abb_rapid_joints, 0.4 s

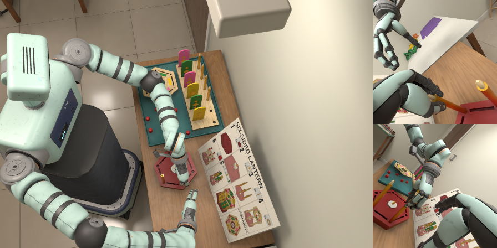R joints 101 47 -127 58 -142 -73 -87, 584 -162 200, -3 32 -95, 7 94 32, 81, tips 13 -10 103, 18 89 104, 3 90 105. L joints 64 20 -52 81 74 -74 28, 532 -60 132, 1 0 -100, -57 82 0, 7, tips 13 -30 105, 20 -49 106, 5 -49 105. Torso joints 269. Base. Camera 601 -368 1439, -7 38 -92, 97 23 2
T_ROB_R: MoveAbsJ [100.6,47.0,-127.5,57.5,-141.5,-72.8,-86.9], vmax, fine, tool0;
T_ROB_R: g_MoveTo 80.6;
T_ROB_R: Set_thumb [12.6,-10.4,103.3];
T_ROB_R: Set_index [17.8,89.0,104.3];
T_ROB_R: Set_middle [3.4,89.7,105.3];
T_ROB_L: MoveAbsJ [64.1,20.5,-51.7,81.3,73.7,-74.4,28.3], vmax, fine, tool0;
T_ROB_L: g_MoveTo 6.7;
T_ROB_L: Set_thumb [12.6,-29.8,104.6];
T_ROB_L: Set_index [19.8,-49.3,105.6];
T_ROB_L: Set_middle [5.0,-49.0,104.9];
Set_torso [268.9];
Set_base [0.0,0.0,0.0];

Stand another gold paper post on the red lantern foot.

T_ROB_L: g_MoveTo 11.3;
T_ROB_L: Set_thumb [12.5,-27.0,104.8];
T_ROB_L: Set_index [19.9,-51.7,105.7];
T_ROB_L: Set_middle [5.0,-51.4,104.9];
Set_base [0.0,-0.1,0.0];
